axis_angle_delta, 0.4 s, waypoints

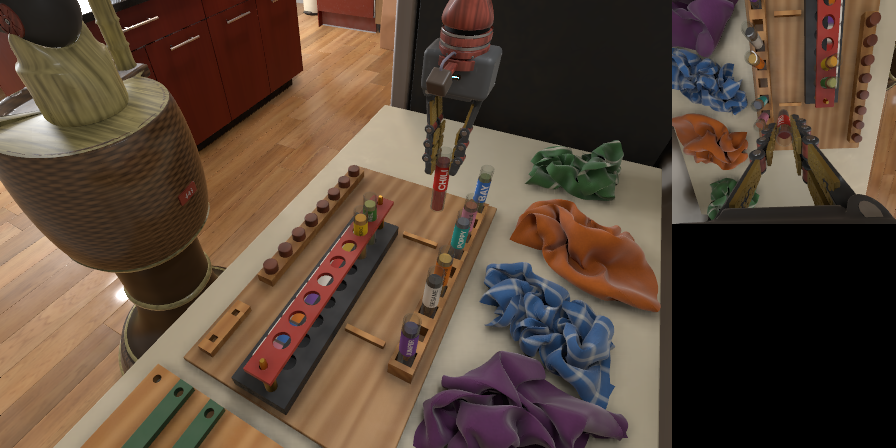R 749 9 212, 1 0 -100, -98 21 -1, 22. Camera 759 -543 595, -25 67 -70, 95 31 -4

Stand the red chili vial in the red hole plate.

position: -11.4 -12.4 0.9; rotation: -0.51 0.74 0.44 1.2; gripper: 1.2
